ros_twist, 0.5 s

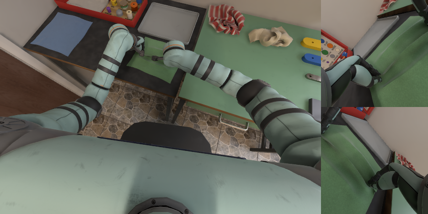R 516 1 13, 2 0 -100, 98 -21 2, 0, tips 10 39 104, 18 41 105, 3 46 106. L 557 180 13, 1 0 -100, -98 21 -1, 0, tips 14 -32 104, 18 -42 105, 5 -46 104. Base. Head 8 66. Camera 108 9 548, 29 6 -95, 14 -99 -2

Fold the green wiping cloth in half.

right_twist: {linear: {x: 0.000, y: 0.000, z: 0.000}, angular: {x: 0.00, y: 0.00, z: 0.00}}
right_gripper: {position: 0.073}
right_thumb: {thumb_x: 0.007, thumb_y: -0.086, thumb_z: -0.009}
right_index: {index_x: -0.004, index_y: 0.076, index_z: -0.006}
right_middle: {middle_x: 0.001, middle_y: 0.058, middle_z: 0.001}
left_twist: {linear: {x: 0.001, y: 0.000, z: 0.001}, angular: {x: 0.00, y: 0.00, z: 0.00}}
left_gripper: {position: 0.081}
left_thumb: {thumb_x: -0.005, thumb_y: 0.148, thumb_z: 0.013}
left_index: {index_x: 0.002, index_y: -0.144, index_z: 0.006}
left_middle: {middle_x: -0.001, middle_y: -0.112, middle_z: 0.000}
cmd_vel: {linear: {x: 0.000, y: 0.000}, angular: {z: 0.000}}
head: {pan: 0.00, tilt: 0.00}
